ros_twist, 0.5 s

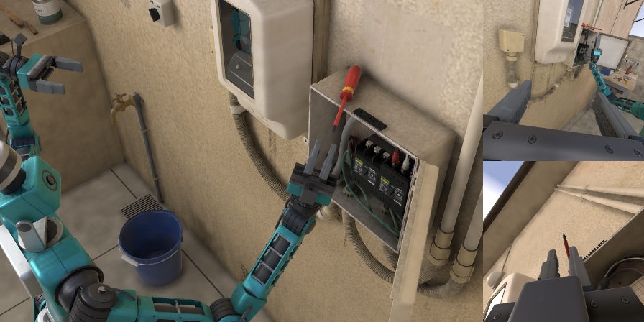R 558 -384 1451, 22 -10 97, 56 -80 -21, 20. L 306 322 1366, 62 -79 -7, -79 -62 4, 94. Camera -58 -991 2277, 40 59 -70, 79 -61 -6

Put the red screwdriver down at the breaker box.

right_twist: {linear: {x: -0.003, y: -0.001, z: -0.003}, angular: {x: 0.00, y: 0.00, z: 0.00}}
right_gripper: {position: 0.020}
left_twist: {linear: {x: 0.000, y: 0.000, z: 0.000}, angular: {x: 0.00, y: 0.00, z: 0.00}}
left_gripper: {position: 0.094}
